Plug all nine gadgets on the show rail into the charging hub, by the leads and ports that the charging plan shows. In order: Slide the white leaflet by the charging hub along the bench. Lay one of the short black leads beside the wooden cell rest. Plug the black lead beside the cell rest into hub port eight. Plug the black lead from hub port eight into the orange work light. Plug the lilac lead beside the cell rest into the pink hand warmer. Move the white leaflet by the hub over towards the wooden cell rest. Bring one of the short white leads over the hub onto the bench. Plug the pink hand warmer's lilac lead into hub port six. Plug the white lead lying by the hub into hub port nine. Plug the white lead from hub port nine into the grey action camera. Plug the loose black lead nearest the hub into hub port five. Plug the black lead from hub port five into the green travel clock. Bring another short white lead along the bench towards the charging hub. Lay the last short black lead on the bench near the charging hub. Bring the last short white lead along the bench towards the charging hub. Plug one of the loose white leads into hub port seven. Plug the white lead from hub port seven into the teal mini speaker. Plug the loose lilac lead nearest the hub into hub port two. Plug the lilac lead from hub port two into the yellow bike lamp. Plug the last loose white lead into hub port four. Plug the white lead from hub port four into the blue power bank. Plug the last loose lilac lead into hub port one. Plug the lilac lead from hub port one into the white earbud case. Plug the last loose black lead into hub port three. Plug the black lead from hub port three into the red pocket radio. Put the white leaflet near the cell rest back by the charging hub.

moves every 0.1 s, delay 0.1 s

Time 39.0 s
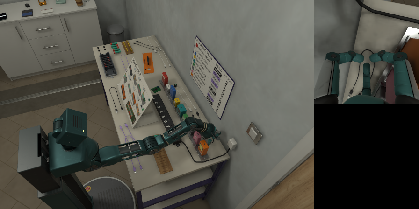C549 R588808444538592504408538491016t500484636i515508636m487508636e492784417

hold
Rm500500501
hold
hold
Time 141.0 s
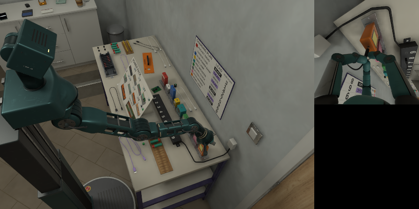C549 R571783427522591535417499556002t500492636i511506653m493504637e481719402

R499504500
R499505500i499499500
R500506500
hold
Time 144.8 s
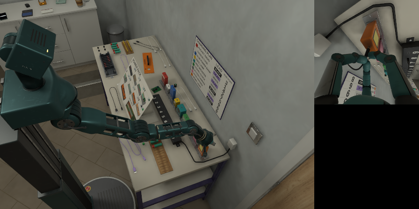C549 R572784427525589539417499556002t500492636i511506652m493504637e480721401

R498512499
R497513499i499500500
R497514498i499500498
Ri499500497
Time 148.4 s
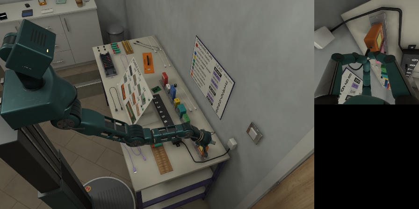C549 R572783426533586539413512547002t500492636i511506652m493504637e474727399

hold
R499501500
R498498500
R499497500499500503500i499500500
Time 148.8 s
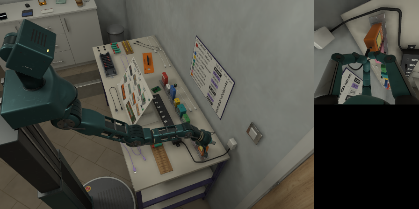C549 R572783426532586539413512547002t500492636i511506652m493504637e474728399

R499497499499500504500i499499501
R499498498499500503500i498499501
R498502498
Ri497499500
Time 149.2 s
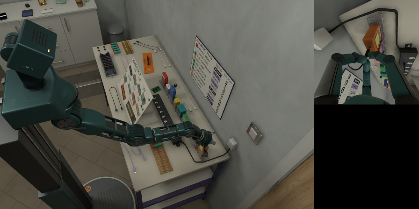C549 R571782426529588538412508547002t500492637i511506653m493504637e475727399

Ri498499499
Ri498499498
hold
hold
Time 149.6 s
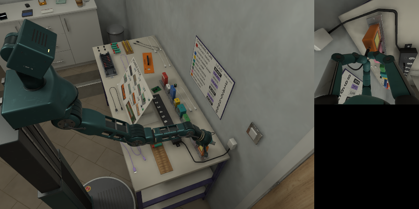C549 R571783426529588538412508547002t500492637i510506653m493504637e475727399

hold
R499500499
R499501499
R499503500
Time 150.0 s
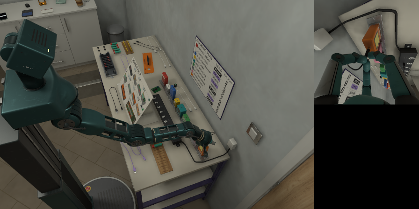C549 R571783426529588538412508547002t500492637i511506653m493504637e474727399

R499504500
R500505500i500500499
Ri501500500
hold
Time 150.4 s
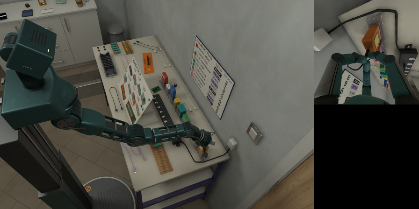C549 R571784426529588538412509547002t500492636i511506652m493504637e474727399

Ri499500501
hold
R499504500i498499500
R499505501i498499500
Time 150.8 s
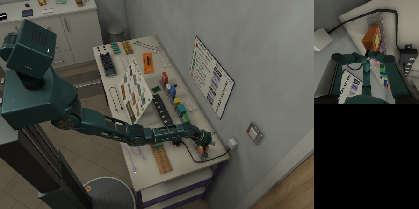C549 R571784426529588538412509547002t500492636i511506653m493504637e475727399

R499507501
R500510501
R500512500
R499511500i500500499
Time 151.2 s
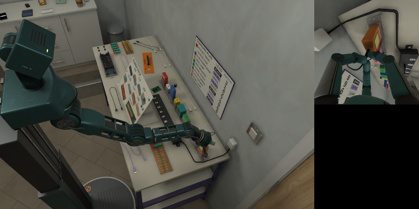C549 R571784426530588538412509547002t500492636i511506654m493504637e475726399

Ri499500498
Ri499499497
hold
R498510500499500502500i498499498
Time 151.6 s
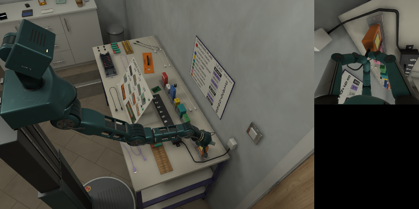C549 R571784426530587538412509547003t500492636i511507652m493504637e475726399

R499511501497500503500i497498499
R499512501495500504500i496498500
R499513501i499500501
R499514501i499499501
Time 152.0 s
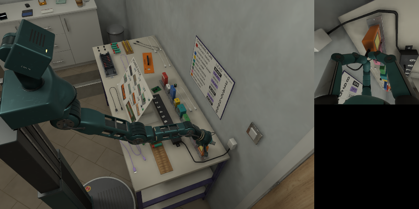C549 R571785426528589535412510547002t500492636i511506652m493504636e477724400

R499516500i498499501
R498517500i497498501
Ri495497500
Ri493496498
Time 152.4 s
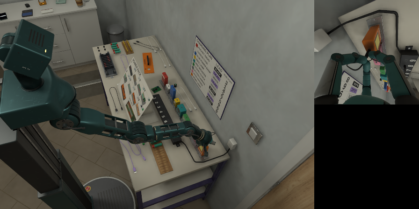C549 R572785426529589535412510547003t500492635i512507654m493504636e477723401

Ri492495496
hold
R499516500
R499512500
R498508500499499502500
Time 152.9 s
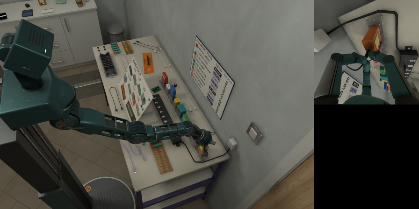C549 R571785426529589535412510547003t500492635i512507654m493504636e477723401

R499507500499495502500
R500507500499491502500
R500507499500488501500
R499507499500488501500
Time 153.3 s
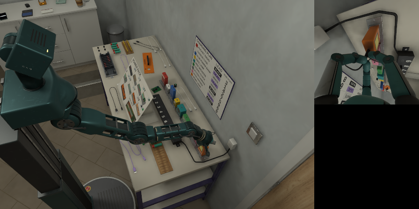C549 R571785426524590536408509539003t500492635i511506654m493504636e478723400

Ri499500498
R500508500500497501500i500500497
Ri501501497
Ri499499497
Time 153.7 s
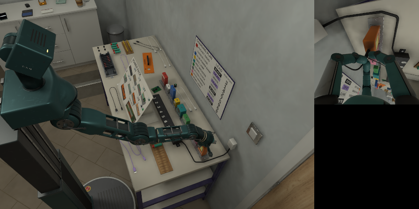C549 R571785426521590539405509531003t500492635i512507653m493504636e479722398

Ri497498498
Ri498499500
Ri498499502
R498510500
R498512501i499499501
R498514501i498499500
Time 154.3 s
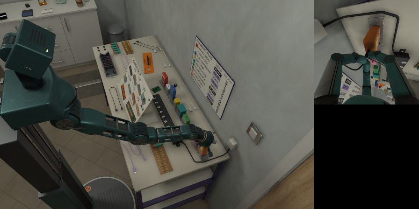C549 R571785426521590539405509531003t500492635i512507653m493504636e479722398

R498516501i497498499
Ri496497499
R498516501499500502500i494497498
Ri493496497
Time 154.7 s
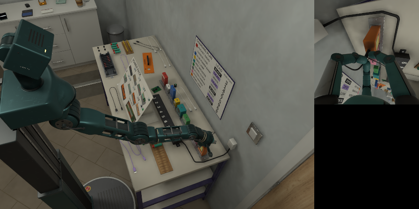C549 R571785426522589539405510531003t500492635i512507654m493504636e480721398

hold
hold
R498512501
R498508501
R498507501
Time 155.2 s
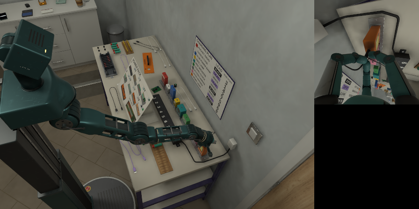C549 R571785426522590539405510531003t500492635i511507653m493504636e479721398

R497507500i499499499
R497507499i498499498
R498507498i498499497
R500508499
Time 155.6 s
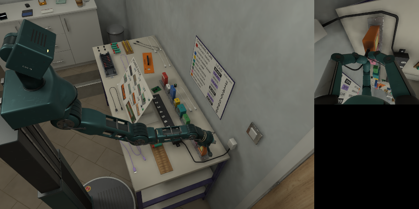C549 R571785426521590539405509531003t500492635i511506653m493504636e478723398

R501508499i497498497
R500507501i497498499
R499508502
hold
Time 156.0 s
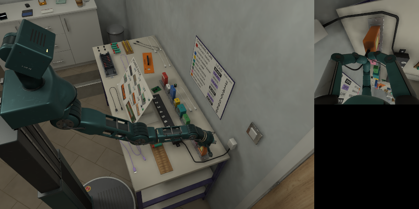C549 R571785426521590539405509531002t500492635i511506651m493504636e479722398

R498508500i500500501
Ri499500502
hold
Ri498499502
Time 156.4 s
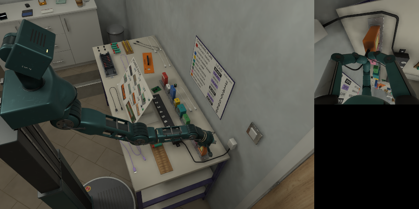C549 R571785426521590539405509531002t500492635i511506653m493504636e479722398

hold
R499507500i497498499
R499505500
R500503501
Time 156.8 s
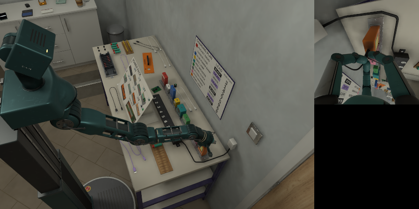C549 R571785426521590539405509531002t500492636i511506655m493504636e479722398

R501501501
R500499501
R500498500
R500497500i499500497
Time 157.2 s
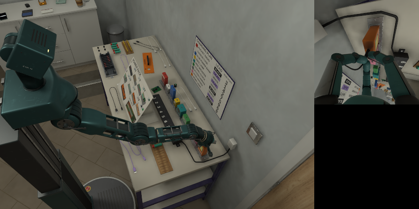C549 R571784426520590538405509531003t500492636i511506654m493504637e479722398

Ri501501498
Ri502501498
Ri500500498
Ri499499499
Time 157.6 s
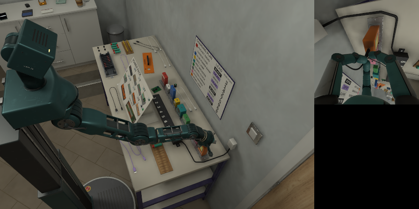C549 R571784426520590538405508531003t500492636i512507652m493504637e478723398

Ri498499500
R500497500
R500496500i499499501
R500496500i498499501
R499496500i497498501
R499499500
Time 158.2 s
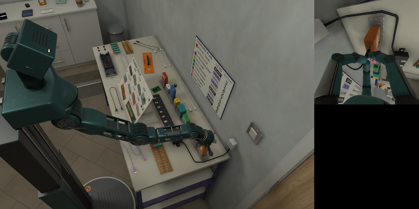C549 R571783426521590538405509531002t500492636i511506653m493504638e478723398

Ri497498500
Ri498499499
hold
hold
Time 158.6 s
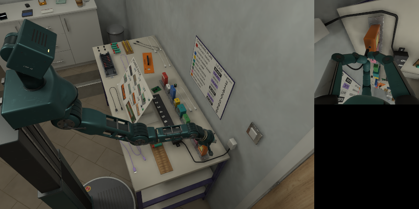C549 R571782426520590538405509531001t500492636i510506654m493504638e478723398

R499500498501500503500
R499500497502500505500
hold
hold
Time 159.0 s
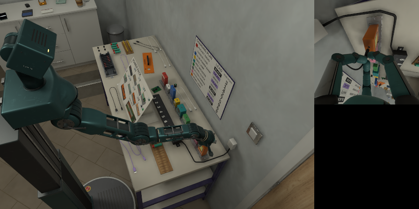C549 R571782426517590539405505531002t500492636i510506653m493504638e480721398

R500502500
R499504500
R500505500i501500499
R500506500i501501498
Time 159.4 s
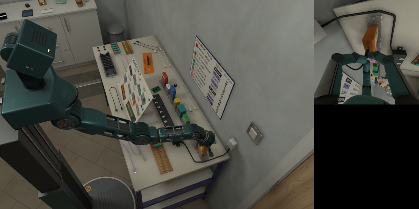C549 R571783426517590540405504531002t500492636i510506653m493504638e480720398

Ri502501498
R499505499i501501498
Ri500500499
Ri499500501
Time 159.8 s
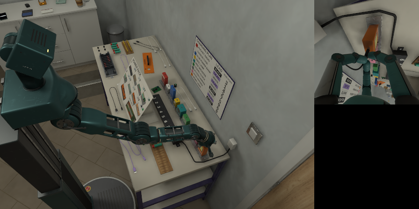C549 R571784426517590540405504531003t500492636i511507651m493504637e481720398

R499505500499500501500
R499505501497500501500
R499505502495500502500
R499506502494500502500
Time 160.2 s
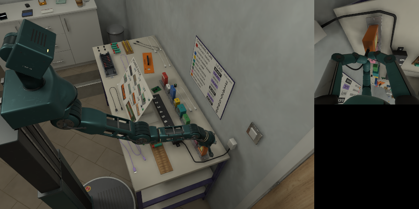C549 R571784426517591539405505531002t500492636i511506652m493504637e481719398

R499506502494500502500
R499505501496500501500
R499505500498500501500
hold
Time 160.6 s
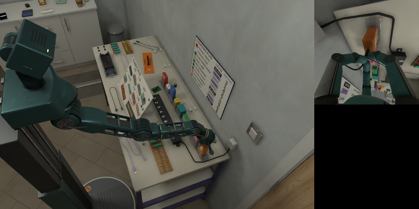C549 R571784427516593533405505530002t500492636i511506652m493504637e482717400

hold
R499502499501500501500
R499499498503500500500
R499496497504500500500
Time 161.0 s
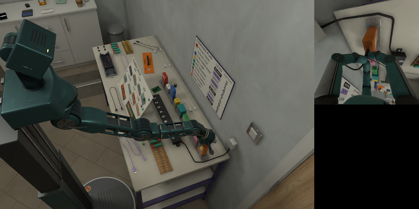C549 R571784427515593533405505530002t500492636i511506652m493504637e482717400

R499495498505501499500
R499495498504508499500
R497499499503515500500
R499499501502518500500i499499501
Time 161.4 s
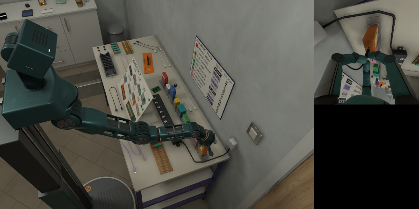C549 R571783426518591538406504535002t500492636i511506652m493504638e480721398

R499500502500519500500i498499501
R500500502499520500500
R500501501500520500500
R500500501500519500500
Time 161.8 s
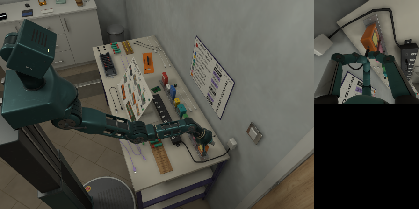C549 R571782426528590532419504559002t500492636i511506654m493504637e477724402

R499500501500519500500
R499500502500519500500
R500500501500518500500i500500498
R501499501499512500500
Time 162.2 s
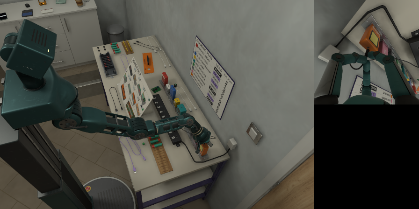C549 R571783426536590524439503579002t500492637i510506654m493504637e477722406

Ri502501498
Ri500500497
Ri499500498
Ri498499500
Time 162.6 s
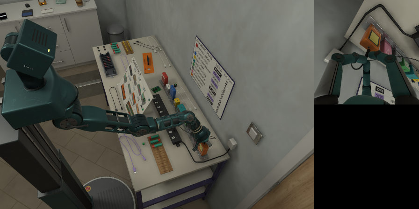C549 R571782426538590519447504585003t500492637i512507651m493504637e478720409

hold
hold
R501500501499500499500
R501500501497500497500
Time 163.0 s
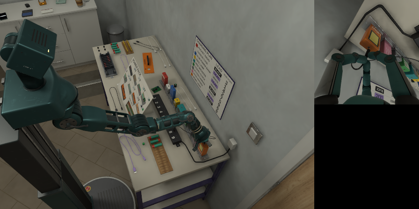C549 R571782426538590519447504585002t500492637i511506652m493504637e478720409

R501501500
hold
R501502499
R500504500
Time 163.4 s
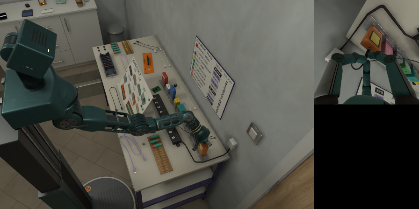C549 R571783426540590517447508585002t500492637i511506652m493504637e478720409

R500505500i500500501
R499507500i500500502
Ri499500502
Ri498499502
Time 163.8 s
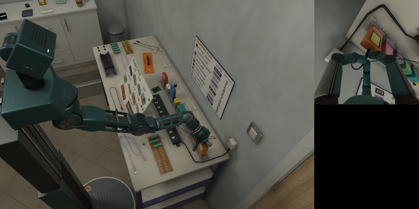C549 R572784426541590517447508585002t500492636i511506653m493504637e478719410

hold
Ri497498499
Ri496498496
R500500499
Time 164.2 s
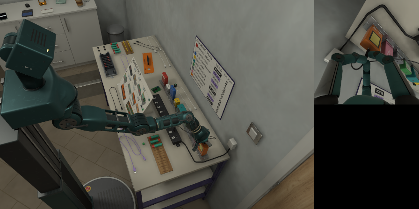C549 R572784426541590517447508585002t500492636i511506655m493504637e478719410

R500495499
R501490500i500500499
R500486500
R499487500
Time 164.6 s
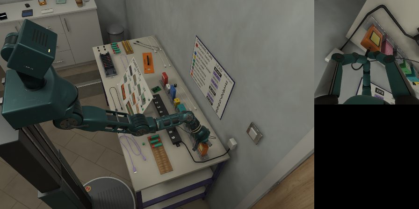C549 R572782426540590517447508585002t500492637i511506652m493504637e478720409

R499488500i499499500
R500493500i498499500
Ri497498500
hold
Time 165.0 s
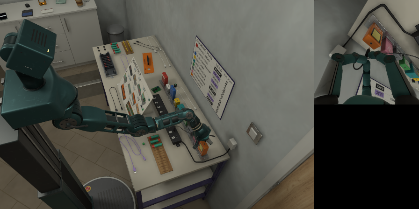C549 R571777426540590517447508585002t500492637i511506653m493504637e477721409

hold
R500499500
hold
hold
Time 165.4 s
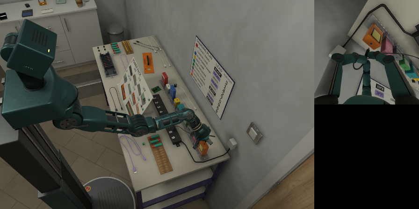C549 R571778426540590517447508585002t500492637i510506653m493504637e477721409

hold
R500503500
R500507500501500501500
R500509500
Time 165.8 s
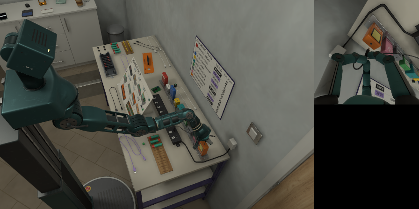C549 R571778426540590517447507585002t500492637i510506653m493504637e477721409

R500508499502500501500
R500508499
R500507500501500501500
hold
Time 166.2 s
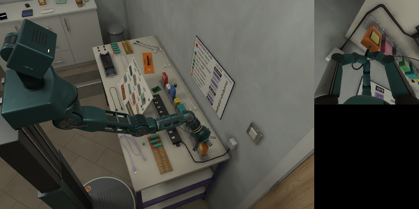C549 R571782426539590519447505585002t500492637i510506653m493504637e478720409

R500501500
R499501500
hold
hold
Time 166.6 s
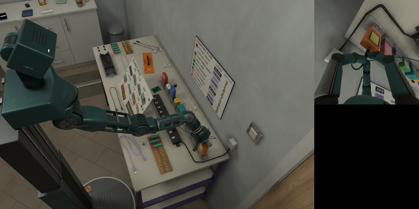C549 R571783426538590519447504585002t500492637i510506653m493504637e478719409

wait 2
R499500499
R499502499
R499504499
R499505500
